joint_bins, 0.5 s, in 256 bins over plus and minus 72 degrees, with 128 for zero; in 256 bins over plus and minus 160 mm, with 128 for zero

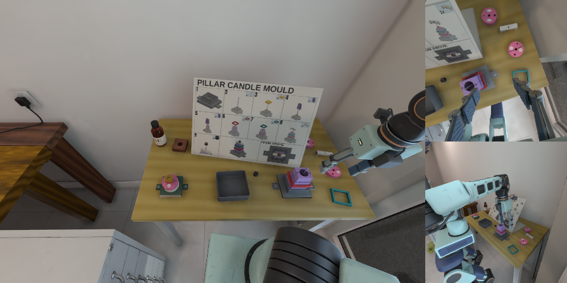R joints 110 70 114 129 -62 86 22, 313 -201 167, 15 2 -99, 4 -100 -1, 78. Torso joints 337. Base. Camera -4 145 621, 63 9 -77, 13 -99 0

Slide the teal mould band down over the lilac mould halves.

127 135 103 117 112 128 121 143 127 128 128 128
